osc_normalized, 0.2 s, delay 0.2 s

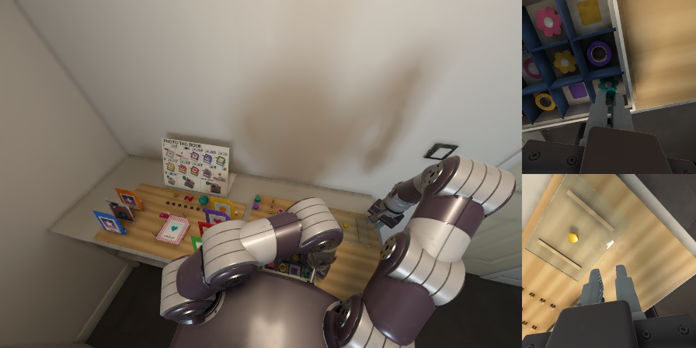R 443 -367 1025, 1 0 -100, -64 -77 0, 20. L 247 -139 907, 1 -1 -100, -41 -91 0, 10. Base. Camera 19 14 1711, 65 14 -74, 21 -98 0

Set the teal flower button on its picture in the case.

[0.000, 0.000, 0.000, 0.000, 0.000, 0.000, 0.58, 0.002, 0.003, -0.117, 0.000, 0.000, 0.000, 1.00, 0.000, 0.000, 0.000]
